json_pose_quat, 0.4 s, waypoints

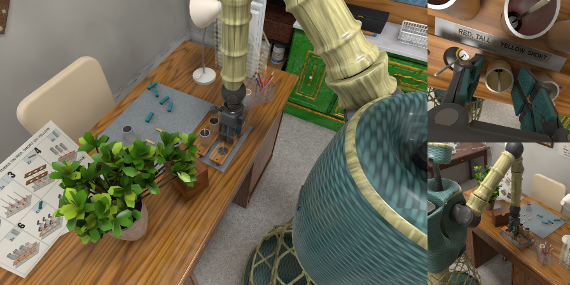R 466 -324 84, 0 0 -100, -21 -98 0, 54. Base. Camera 296 335 942, 21 -56 -80, -95 -32 -3
{"arm": {"position": [0.466, -0.324, 0.084], "rotation": [0.002, 0.995, -0.104, 0.002], "gripper": 0.054}, "base": [0.000, 0.000, 0.000]}

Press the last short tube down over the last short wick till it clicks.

{"arm": {"position": [0.467, -0.324, 0.104], "rotation": [0.001, 0.994, -0.105, 0.001]}}
